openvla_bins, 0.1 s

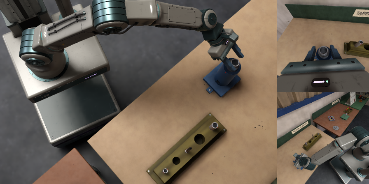R 360 -113 1327, 63 58 52, -55 80 -23, 50. Camera 1478, 1 -26 -97

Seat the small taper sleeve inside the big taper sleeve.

125 126 120 126 129 131 116
